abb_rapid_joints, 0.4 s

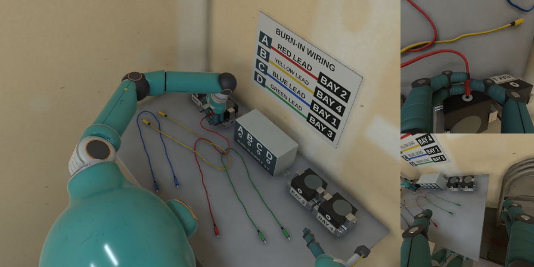R joints 99 135 -68 139 -57 47 -70, 358 -314 301, 63 38 -68, 25 -93 -28, 126, tips 0 -75 146, 12 74 147, -12 74 147. L joints 81 63 -68 77 72 -97 -60, 550 401 47, -3 36 -93, 4 93 36, 4, tips 0 12 128, 12 -9 130, -12 -10 129. Torso joints 467. Base. Camera -119 -468 1148, 40 55 -74, 81 -59 0
T_ROB_R: MoveAbsJ [99.3,134.6,-68.0,138.8,-57.2,46.6,-70.1], vmax, fine, tool0;
T_ROB_R: g_MoveTo 126.1;
T_ROB_R: Set_thumb [0.0,-75.0,145.6];
T_ROB_R: Set_index [11.5,73.8,146.7];
T_ROB_R: Set_middle [-11.5,73.8,146.7];
T_ROB_L: MoveAbsJ [80.8,62.8,-67.8,77.3,71.5,-96.7,-60.1], vmax, fine, tool0;
T_ROB_L: g_MoveTo 4.2;
T_ROB_L: Set_thumb [0.0,11.9,128.3];
T_ROB_L: Set_index [11.5,-8.6,130.4];
T_ROB_L: Set_middle [-11.5,-10.2,129.5];
Set_torso [466.6];
Set_base [0.0,0.0,0.0];

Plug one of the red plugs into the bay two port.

T_ROB_R: MoveAbsJ [99.1,134.2,-68.0,138.6,-57.4,46.5,-69.9], vmax, fine, tool0;
T_ROB_R: Set_thumb [0.0,-74.9,145.6];
T_ROB_R: Set_index [11.5,73.6,146.8];
T_ROB_R: Set_middle [-11.5,73.6,146.8];
T_ROB_L: MoveAbsJ [81.8,60.6,-68.0,73.1,71.0,-96.4,-62.1], vmax, fine, tool0;
T_ROB_L: g_MoveTo 0.0;
T_ROB_L: Set_thumb [0.0,0.4,121.0];
T_ROB_L: Set_index [11.5,1.5,124.5];
T_ROB_L: Set_middle [-11.5,-0.9,124.4];
Set_base [-0.1,0.1,0.0];
